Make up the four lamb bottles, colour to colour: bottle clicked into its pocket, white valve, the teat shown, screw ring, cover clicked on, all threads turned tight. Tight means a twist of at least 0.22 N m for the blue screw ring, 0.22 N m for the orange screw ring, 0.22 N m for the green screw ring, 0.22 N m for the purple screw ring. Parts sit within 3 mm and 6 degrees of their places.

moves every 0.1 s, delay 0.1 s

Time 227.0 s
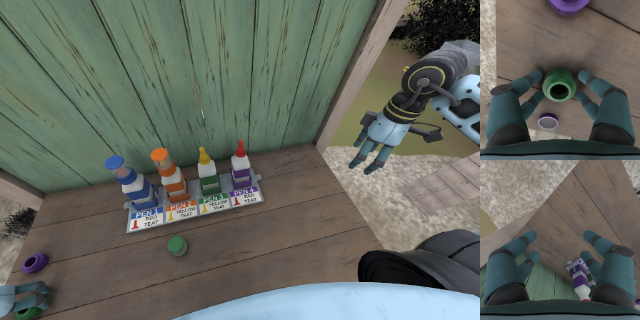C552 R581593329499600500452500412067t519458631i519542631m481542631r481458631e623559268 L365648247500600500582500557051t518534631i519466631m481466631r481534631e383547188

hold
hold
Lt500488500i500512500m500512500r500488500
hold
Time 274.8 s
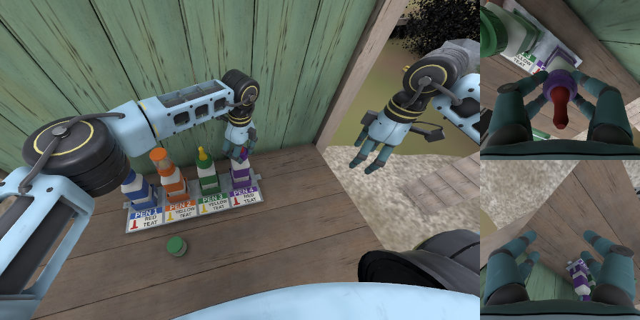C552 R581592329499600500452500412067t519458631i519542631m481542631r481458631e622560268 L499610344500600500569500573031t519523630i519476631m481478631r481523630e444550291

L499499499501573500500
L499499499501573500500
L499499499500573500500
L500499499500573500500
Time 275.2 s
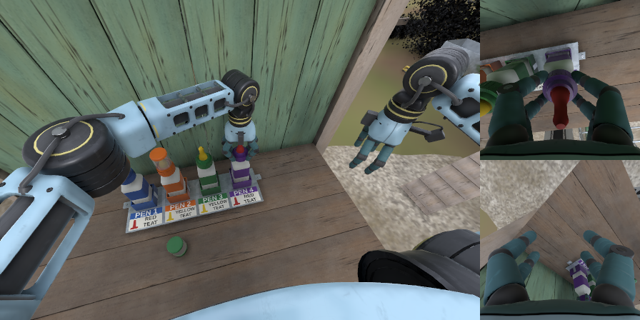C552 R581592329499600500452500412067t519458631i519542631m481542631r481458631e622560268 L499610344500600500600500497031t519523630i519476631m481478631r481523630e443550291

L500499499500573500500
L500499499501573500500
L500499499501573500500
L500499499500573500500
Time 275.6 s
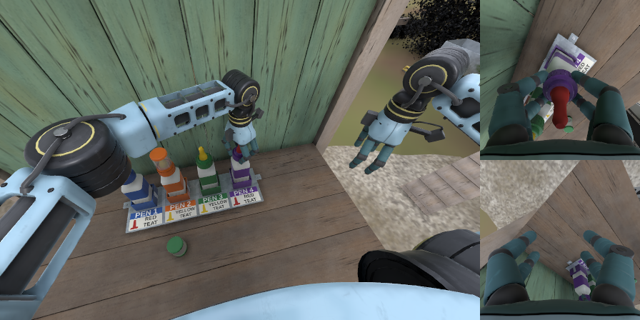C552 R581592329499600500452500412067t519458631i519542631m481542631r481458631e622560268 L499610344500600500564500423031t519523630i519476631m481478631r481523630e444551291

L500499499500570500500
L500499499500551499500
L501499498500529499500
Li501517494m501514494r501482494
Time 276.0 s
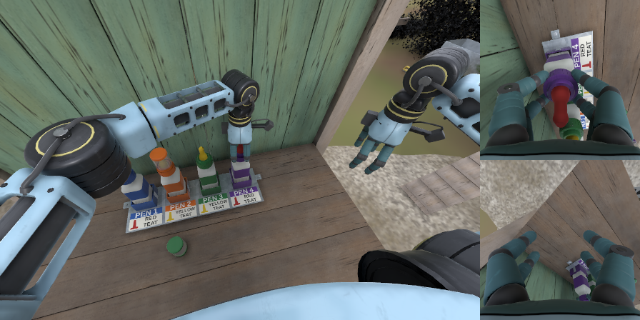C552 R581593329499600500452500412067t519458631i519542631m481542631r481458631e622560268 L499610344500600500501500400029t521523630i519477630m481480630r481523630e444551290

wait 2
Li501518494m501513495r501482494
Lt499495499i501509498m501507498r501491498
L501498498t500501500i500499500m500501500r500501500
L501497498t500502500i500498500m500498500r500502500
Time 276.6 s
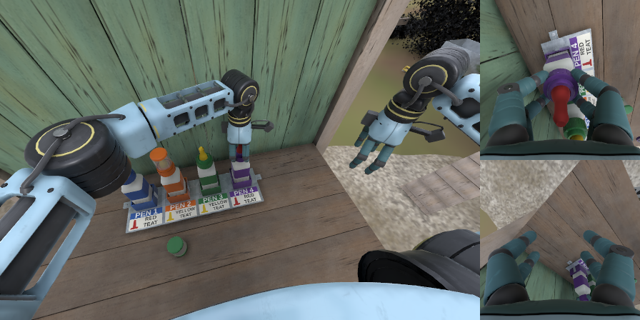C552 R581592329499600500452500412067t519458631i519542631m481542631r481458631e622560268 L499610344500600500497500400030t522522630i519476631m481480630r481523631e444551290

Lt499505500i500496500m500496500r500504500
L501492497t499507500i500494500m500490500r500506500
L501483497t497507500i500495500m500490500r500506500
L499471498t497504501m500491500r500504500
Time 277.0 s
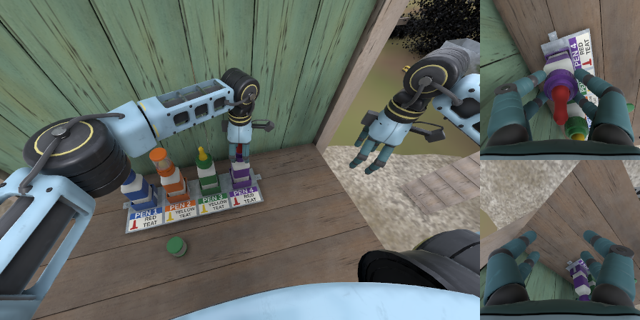C552 R581593329499600500452500412067t519458631i519542631m481542631r481458631e622560268 L499608344500600500494500400041t522529630i519471631m481473631r481529631e443550290

L498457498m500497500
L498451498
L498452496
L494462491500499500500
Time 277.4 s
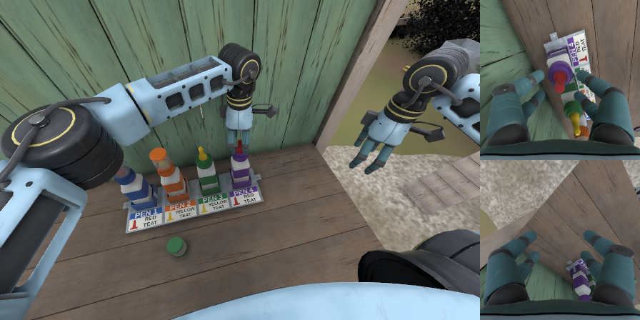C552 R581593329499600500452500412067t519458631i519542631m481542631r481458631e622560268 L499595344501600500493500400046t519532631i519469631m481468631r481531631e443545290

L488474484500497500500
L479489473500493500500
L470503462500488500500
L463515453499483500500
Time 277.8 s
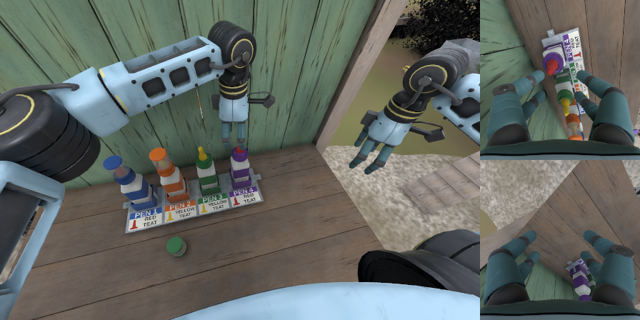C552 R581593329499600500452500412067t519458631i519542631m481542631r481458631e622560268 L494587338501600501498501400046t519532631i519469631m481468631r481531631e437540289

L459523446499479500500
L457528443499477500500
L457530441499476500500
L456531441498475500500
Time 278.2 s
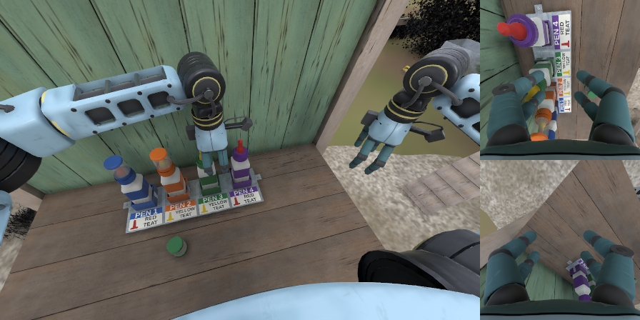C552 R581593329499600500452500412067t519458631i519542631m481542631r481458631e622560268 L482594321501600502521502402046t519532631i519469631m481468631r481531631e416542285

L456531441498475500500
L456532441498475500500
L457532441498475500500
L459535443498476500500
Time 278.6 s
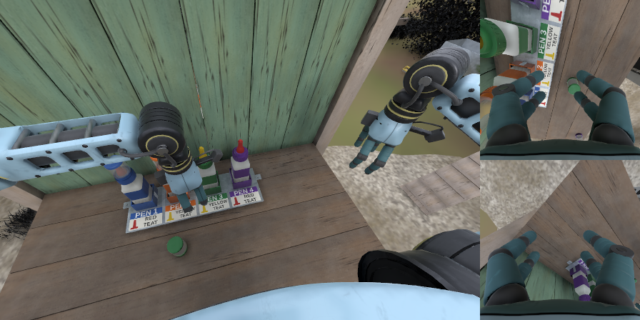C552 R581593329499600500452500412067t519458631i519542631m481542631r481458631e622560268 L466606300501600502551501414046t519532631i519469631m481468631r481531631e394548271

L463538448498477500500
L469542457499481500500
L478543468499486500500
L486539480499492500500
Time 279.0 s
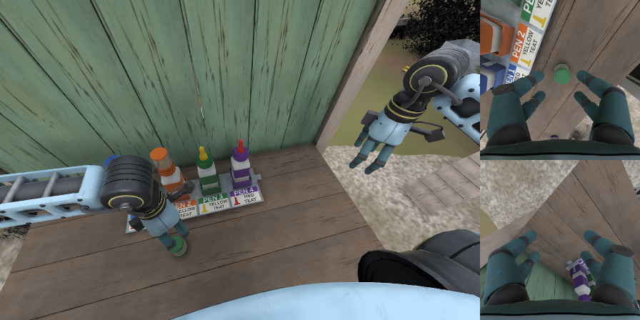C552 R581592329499600500452500412067t519458631i519542631m481542631r481458631e622560268 L455620285501600501570500428046t519532631i519469631m481468631r481531631e384554258

L493531489
L498521495
L499511498
hold
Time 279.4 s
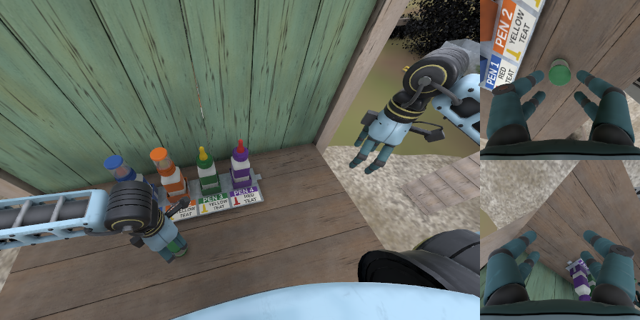C552 R581593329499600500452500412067t519458631i519542631m481542631r481458631e622560268 L454628283501600500572500430046t519532631i519469631m481468631r481531631e383558256

hold
L500500499
hold
L500501499t499499500r500499500
L499508499500500501500t499495499i500507499m500507499r500493499
L499516499t500499500i500500501m500501500r500499500
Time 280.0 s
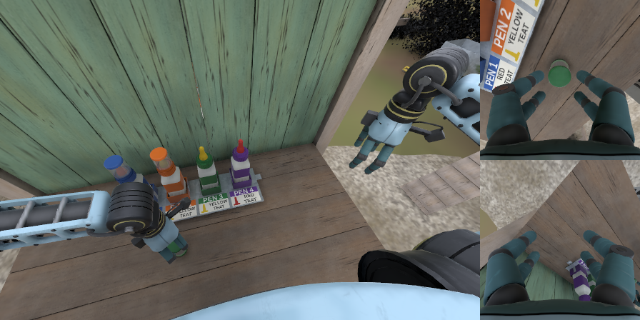C552 R581593329499600500452500412067t519458631i519542631m481542631r481458631e622560268 L454629283501600500572500430046t519531631i519469631m481468631r481531631e383558256

L499523499t500494499i500509499m500509499r500492499
L499527499t500501501i500498501m500498501r500502501
L499525499m500498501e504508503
L500521498
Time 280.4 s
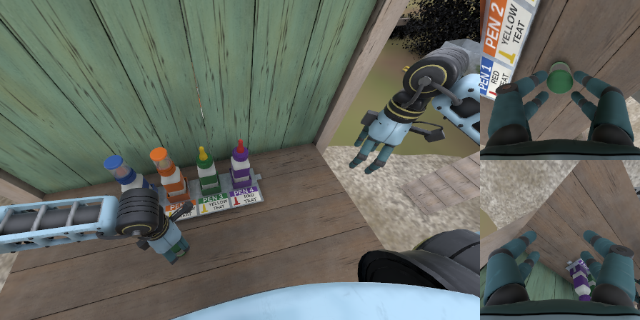C552 R581593329499600500452500412067t519458631i519542631m481542631r481458631e622560268 L453635283500600500572500430036t519527631i519474631m481474630r481526630e384562257

L500513499r500502500
hold
hold
hold
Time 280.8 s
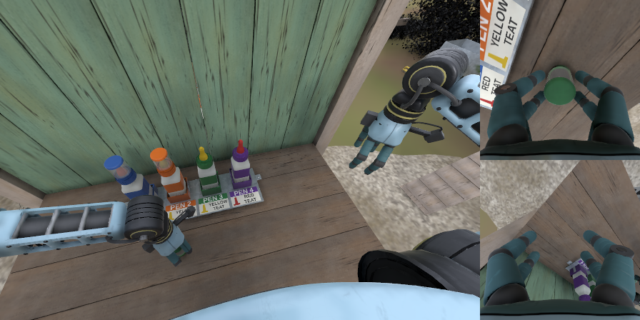C552 R581593329499600500452500412067t519458631i519542631m481542631r481458631e622560268 L454641283500600500572500430042t518529632i519471631m481471631r481530631e385564258

hold
Lt500488500i500512500m500512500r500488500
hold
Lt500497500i500505500m500505500r500495500
Lt500495498i500508498m500508498r500493498
